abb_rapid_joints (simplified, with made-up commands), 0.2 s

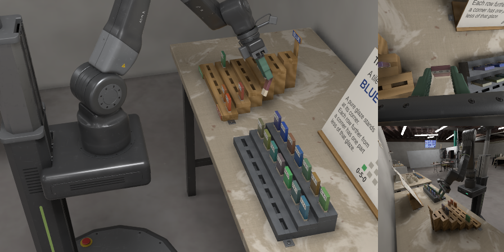R joints -28 39 99 -46 42 63, 580 107 975, 37 -35 -86, -7 -93 35, 35. Torso joints 487. Base. Camera 88 -1206 1802, 14 79 -59, 98 -20 -3
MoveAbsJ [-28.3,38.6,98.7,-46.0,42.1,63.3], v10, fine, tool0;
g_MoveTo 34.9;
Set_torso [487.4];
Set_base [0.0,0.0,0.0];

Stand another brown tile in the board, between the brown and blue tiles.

MoveAbsJ [-29.0,37.3,103.3,-55.1,36.4,73.9], v200, fine, tool0;
g_MoveTo 0.0;
Set_base [0.0,0.1,0.0];
